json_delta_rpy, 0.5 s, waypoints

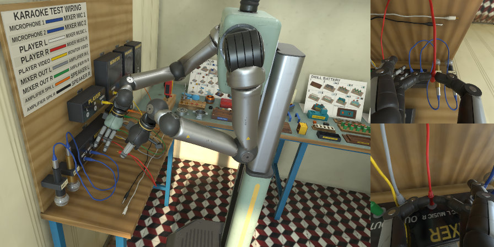R 587 1 121, 34 14 -93, -1 99 15, 4, tips 0 -14 130, 23 77 145, 0 9 132, -23 77 145. L 430 217 223, 50 0 -87, 10 99 5, 5, tips 0 14 130, 23 -77 145, 0 -9 132, -23 -77 145. Base. Camera 174 1013 821, 4 -88 -48, -99 -10 9

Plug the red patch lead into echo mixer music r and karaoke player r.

{"right": {"position": {"x": 0.4, "y": -0.9, "z": 0.0}, "rotation": {"roll": 0.2, "pitch": -0.2, "yaw": -0.8}, "grip": 0.00, "thumb": {"thumb_x": 0.0, "thumb_y": 8.5, "thumb_z": -6.5}, "index": {"index_x": 0.0, "index_y": 10.0, "index_z": -5.0}, "middle": {"middle_x": 0.0, "middle_y": -13.1, "middle_z": -11.5}, "ring": {"ring_x": 0.0, "ring_y": 10.9, "ring_z": -5.0}}, "left": {"position": {"x": 1.8, "y": 0.3, "z": -0.9}, "rotation": {"roll": -0.1, "pitch": 0.1, "yaw": 0.0}, "grip": 0.00, "thumb": {"thumb_x": 0.0, "thumb_y": -10.0, "thumb_z": -6.0}, "index": {"index_x": 0.0, "index_y": 1.0, "index_z": 0.0}, "middle": {"middle_x": 0.0, "middle_y": 16.0, "middle_z": -10.1}, "ring": {"ring_x": 0.0, "ring_y": 0.6, "ring_z": -0.4}}, "base": {"forward": 0.2, "left": 0.2, "turn_left": 0.0}}
